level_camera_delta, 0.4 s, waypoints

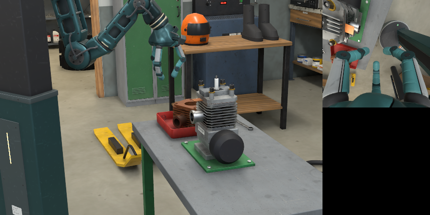R 2 363 1529, 0 100 0, -99 0 -12, 39, tips 0 -28 152, 24 14 152, -24 14 153. Base. Camera 664, -1 30 95, 100 3 0

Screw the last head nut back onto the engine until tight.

done
